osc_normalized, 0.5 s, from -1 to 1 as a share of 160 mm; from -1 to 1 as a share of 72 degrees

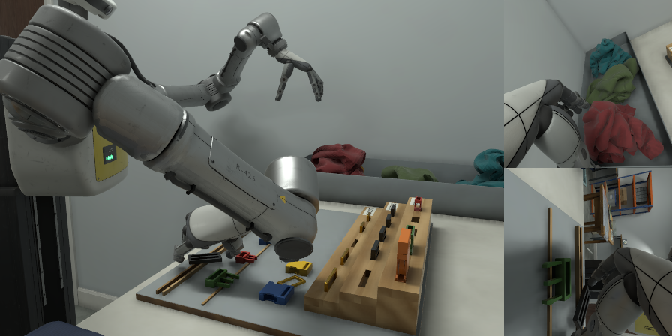R 386 -290 32, -20 68 -71, -97 -23 5, 49, tips 11 6 134, 16 96 136, 7 47 80, -11 43 71. L 592 324 294, 0 0 -100, -100 0 0, 104, tips 9 10 133, 25 -112 135, 6 -113 135, -11 -113 131. Base. Camera 490 -987 329, -3 98 -19, 100 3 0

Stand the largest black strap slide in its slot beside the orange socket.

[0.000, 0.001, -0.022, 0.000, 0.000, 0.000, 0.05, 0.000, 0.000, 0.000, 0.000, 0.000, 0.000, 0.000, 0.000, 0.000, 0.000, 0.000, 0.000, 0.000, 0.000, 0.000, 0.000, 0.000, 0.000, -1.00, 0.000, 0.000, 0.000, 0.000, 0.000, 0.000, 0.000, 0.000, 0.000, 0.000, 0.000, 0.000, 0.000, 0.000, 0.000]
